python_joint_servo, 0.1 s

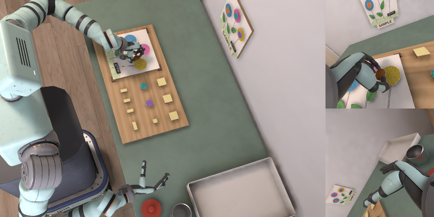R joints -27 25 16 137 56 -33 105, 370 -328 202, 73 68 5, 64 -67 -38, 81, tips 13 -10 103, 18 89 104, 3 90 105. L joints 39 54 -53 109 43 -71 114, 510 191 57, 13 -35 -93, -94 -34 0, 14, tips 14 -19 91, 15 -56 92, 5 -37 58. Torso joints 278. Base. Camera 181 -541 1465, 22 31 -92, 92 -39 9
right.servo_j([-0.475, 0.436, 0.285, 2.389, 0.984, -0.583, 1.827])
right.gripper.move(0.081)
right.move_thumb(0.013, -0.010, 0.103)
right.move_index(0.018, 0.089, 0.104)
right.move_middle(0.003, 0.090, 0.105)
left.servo_j([0.688, 0.951, -0.920, 1.906, 0.755, -1.244, 1.992])
left.gripper.move(0.014)
left.move_thumb(0.014, -0.019, 0.091)
left.move_index(0.015, -0.056, 0.092)
left.move_middle(0.005, -0.037, 0.058)
torso.move(0.278)
base.move(0.000, 0.000, 0.000)

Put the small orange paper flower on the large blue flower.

right.servo_j([-0.475, 0.436, 0.285, 2.389, 0.984, -0.584, 1.828])
left.servo_j([0.676, 1.031, -0.914, 1.880, 0.780, -1.144, 1.918])
left.gripper.move(0.013)
left.move_thumb(0.014, -0.020, 0.090)
left.move_index(0.015, -0.054, 0.091)
